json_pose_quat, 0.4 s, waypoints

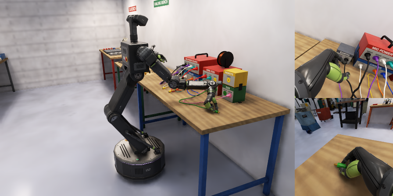R 413 -622 816, 12 -66 -74, -98 -19 1, 3, tips 15 33 124, 16 59 125, 7 44 66, -10 40 59, -21 40 53. L 461 352 1017, 42 -66 -62, -85 -53 -1, 19, tips 15 -23 124, 15 -70 126, 6 -43 74, -10 -40 66, -21 -39 60. Base. Camera -506 -1799 1457, 31 89 -34, 94 -34 -5
{"right": {"position": [0.413, -0.622, 0.816], "rotation": [0.229, 0.722, -0.593, 0.274], "gripper": 0.003, "thumb": [0.015, 0.033, 0.124], "index": [0.016, 0.059, 0.125], "middle": [0.007, 0.044, 0.066], "ring": [-0.010, 0.040, 0.059], "little": [-0.021, 0.040, 0.053]}, "left": {"position": [0.461, 0.352, 1.017], "rotation": [0.207, 0.789, -0.436, 0.381], "gripper": 0.019, "thumb": [0.015, -0.023, 0.124], "index": [0.015, -0.070, 0.126], "middle": [0.006, -0.043, 0.074], "ring": [-0.010, -0.040, 0.066], "little": [-0.021, -0.039, 0.060]}, "base": [0.000, 0.000, 0.000]}

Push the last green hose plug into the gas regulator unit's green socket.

{"right": {"position": [0.434, -0.628, 0.876], "rotation": [0.210, 0.754, -0.553, 0.286], "gripper": 0.000, "thumb": [0.016, 0.050, 0.119], "index": [0.018, 0.044, 0.120], "middle": [0.007, 0.044, 0.063], "ring": [-0.010, 0.041, 0.057], "little": [-0.021, 0.041, 0.052]}, "left": {"position": [0.462, 0.352, 1.017], "gripper": 0.018, "thumb": [0.015, -0.023, 0.125], "middle": [0.006, -0.043, 0.073]}}
